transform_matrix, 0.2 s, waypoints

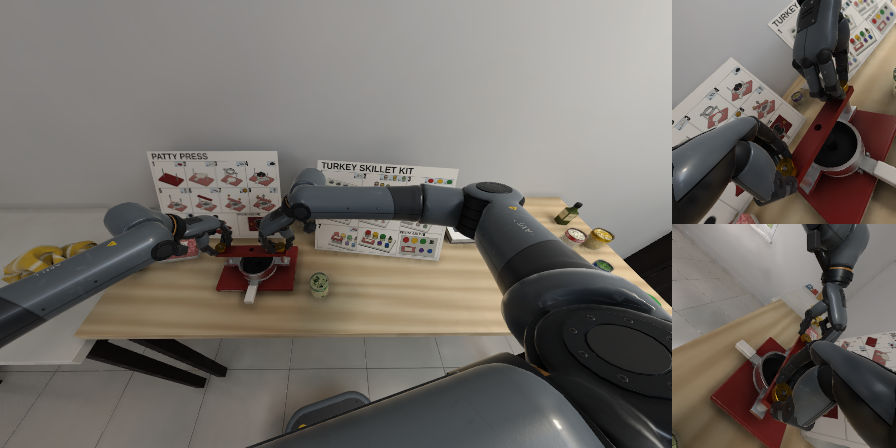R 536 33 126, 0 -1 -100, 18 98 -1, 22, tips 16 26 123, 25 65 125, 6 65 124, -13 42 57. L 580 197 127, 0 -1 -100, -77 64 -1, 22, tips 17 -28 123, 25 -66 125, 6 -66 125, -13 -42 57. Base. Camera 126 -20 644, 65 -18 -74, -27 -96 0
right matrix: -0.984 0.178 0.002 0.536 0.178 0.984 -0.013 0.033 -0.005 -0.013 -1.000 0.126; gripper: 0.022; thumb: 0.016 0.026 0.123; index: 0.025 0.065 0.125; middle: 0.006 0.065 0.124; ring: -0.013 0.042 0.057
left matrix: -0.643 -0.766 0.000 0.580 -0.766 0.643 -0.013 0.197 0.010 -0.008 -1.000 0.127; gripper: 0.022; thumb: 0.017 -0.028 0.123; index: 0.025 -0.066 0.125; middle: 0.006 -0.066 0.125; ring: -0.013 -0.042 0.057
base: 0.000 0.000 0.000

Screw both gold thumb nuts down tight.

right matrix: -0.864 0.503 0.005 0.537 0.503 0.864 0.002 0.034 -0.003 0.004 -1.000 0.126; gripper: 0.007; thumb: 0.018 0.041 0.119; index: 0.024 0.058 0.123; middle: 0.006 0.060 0.122; ring: -0.013 0.043 0.056
left matrix: -0.866 -0.500 0.003 0.581 -0.499 0.866 -0.016 0.198 0.005 -0.015 -1.000 0.128; gripper: 0.006; thumb: 0.019 -0.042 0.119; index: 0.024 -0.059 0.123; middle: 0.006 -0.059 0.122; ring: -0.013 -0.042 0.056
